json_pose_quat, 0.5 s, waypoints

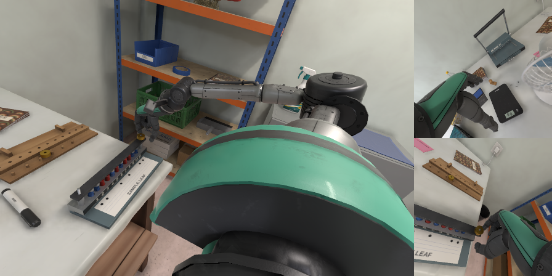R 410 -548 840, 0 -1 -100, 98 -20 1, 20, tips 15 24 124, 14 74 126, 6 43 74, -10 40 66, -21 40 59. L 516 241 1132, 0 0 -100, -100 0 0, 96, tips 15 12 123, 21 -106 124, 4 -106 125, -13 -107 122, -28 -104 102. Base. Head -72 30. Camera 131 -87 1222, 15 -82 -55, -92 -31 22
{"right": {"position": [0.410, -0.548, 0.840], "rotation": [0.005, 0.775, 0.632, -0.002], "gripper": 0.020, "thumb": [0.015, 0.024, 0.124], "index": [0.014, 0.074, 0.126], "middle": [0.006, 0.043, 0.074], "ring": [-0.010, 0.040, 0.066], "little": [-0.021, 0.040, 0.059]}, "left": {"position": [0.516, 0.241, 1.132], "rotation": [0.001, -0.707, 0.707, -0.001], "gripper": 0.096, "thumb": [0.015, 0.012, 0.123], "index": [0.021, -0.106, 0.124], "middle": [0.004, -0.106, 0.125], "ring": [-0.013, -0.107, 0.122], "little": [-0.028, -0.104, 0.102]}, "base": [0.000, 0.000, 0.000], "head": [-1.255, 0.524]}

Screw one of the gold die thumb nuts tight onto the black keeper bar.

{"right": {"position": [0.410, -0.544, 0.840], "rotation": [0.000, 0.639, 0.769, 0.003], "gripper": 0.005, "index": [0.017, 0.064, 0.124], "ring": [-0.010, 0.040, 0.065], "little": [-0.022, 0.040, 0.059]}, "left": {"position": [0.516, 0.242, 1.132]}, "head": [-1.254, 0.524]}
